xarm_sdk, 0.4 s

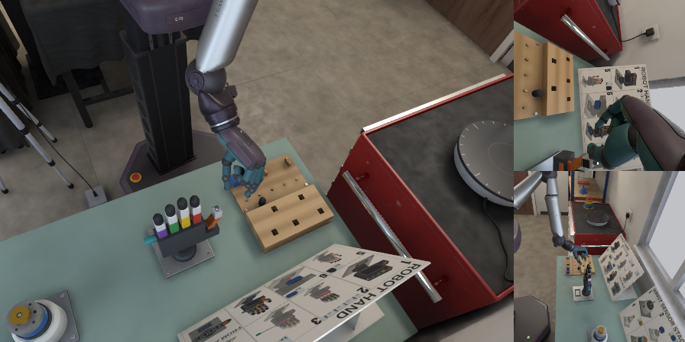R 523 -102 172, 32 -43 -84, 81 58 1, 17, tips 15 25 124, 15 69 126, 7 44 74, -10 40 65, -22 39 59. Base. Camera 816 -347 839, -39 38 -84, 57 81 11
arm.set_servo_cartesian([523.1, -101.8, 172.0, 179.3, 32.5, 125.4])
arm.set_gripper_position(149)
arm.move_thumb(15.0, 24.5, 124.0)
arm.move_index(15.2, 69.0, 125.6)
arm.move_middle(6.6, 43.7, 73.8)
arm.move_ring(-10.0, 40.3, 65.0)
arm.move_little(-21.9, 39.5, 58.5)
base.move(0.0, 0.0, 0.0)

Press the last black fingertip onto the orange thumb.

arm.set_servo_cartesian([520.5, -51.1, 113.6, 179.7, 32.1, 145.3])
arm.set_gripper_position(143)
arm.move_thumb(15.1, 24.5, 123.9)
arm.move_index(15.4, 68.9, 125.3)
arm.move_middle(6.6, 43.8, 74.0)
arm.move_ring(-10.0, 40.3, 65.9)
arm.move_little(-20.8, 39.5, 59.1)
base.move(0.0, 0.1, 0.0)
